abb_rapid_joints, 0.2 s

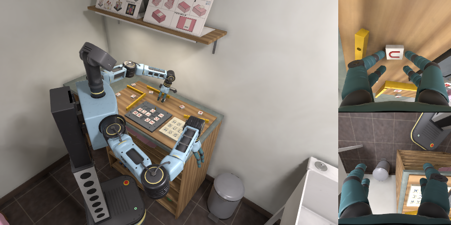R joints 101 83 -93 120 -85 96 97, 392 -343 163, 0 0 -100, -50 86 0, 112, tips 19 -66 131, 19 66 131, -19 66 131, -19 -66 131. L joints 87 35 -104 55 -88 92 -107, 549 331 35, -23 18 -96, -61 -79 0, 39, tips 19 28 131, 19 -27 131, -19 -28 131, -19 28 131. Torso joints 712. Base. Camera -15 -844 967, 37 68 -64, 90 -44 5
T_ROB_R: MoveAbsJ [100.6,82.6,-92.8,119.8,-84.9,96.0,97.2], vmax, fine, tool0;
T_ROB_R: g_MoveTo 111.7;
T_ROB_R: Set_thumb [18.6,-66.0,131.1];
T_ROB_R: Set_index [18.6,65.9,131.1];
T_ROB_R: Set_middle [-18.6,66.0,131.1];
T_ROB_R: Set_ring [-18.6,-65.9,131.1];
T_ROB_L: MoveAbsJ [86.7,34.6,-103.9,55.5,-88.1,91.6,-106.9], vmax, fine, tool0;
T_ROB_L: g_MoveTo 39.1;
T_ROB_L: Set_thumb [18.6,27.8,131.0];
T_ROB_L: Set_index [18.6,-27.5,131.2];
T_ROB_L: Set_middle [-18.6,-27.5,130.9];
T_ROB_L: Set_ring [-18.6,27.7,131.0];
Set_torso [711.9];
Set_base [0.0,0.0,0.0];

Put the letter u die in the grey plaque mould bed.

T_ROB_R: Set_thumb [18.6,-65.8,131.2];
T_ROB_R: Set_index [18.6,65.7,131.2];
T_ROB_R: Set_middle [-18.6,65.7,131.2];
T_ROB_R: Set_ring [-18.6,-65.7,131.2];
T_ROB_L: g_MoveTo 29.1;
T_ROB_L: Set_thumb [18.6,22.8,130.5];
T_ROB_L: Set_index [18.6,-22.5,130.7];
T_ROB_L: Set_middle [-18.6,-22.5,130.4];
T_ROB_L: Set_ring [-18.6,22.7,130.5];
Set_base [-0.1,-0.1,0.0];
